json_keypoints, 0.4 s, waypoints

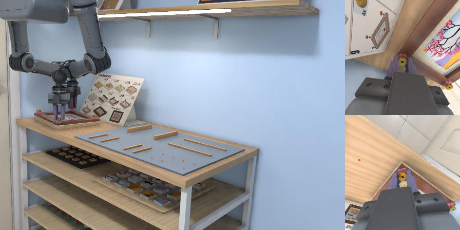R 183 113 61, 0 0 -100, -67 74 0, 23. L 415 352 61, 0 0 -100, -96 -28 0, 23. Base. Camera -679 -1321 402, 76 62 -18, 64 -77 6
{"right": {"points": [182.7, 113.2, 180.8, 197.7, 96.9, 60.9, 168.5, 128.9, 60.7]}, "left": {"points": [414.8, 353.1, 180.7, 394.0, 346.4, 60.7, 435.6, 358.6, 60.7]}, "base": [0.0, 0.0, 0.000]}

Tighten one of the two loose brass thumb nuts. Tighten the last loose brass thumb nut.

{"right": {"points": [182.8, 113.7, 180.8, 181.8, 103.0, 60.9, 184.1, 123.2, 60.8]}, "left": {"points": [414.6, 352.7, 181.4, 404.9, 349.3, 61.4, 424.4, 354.9, 61.4]}, "base": [-0.1, -0.4, 0.000]}
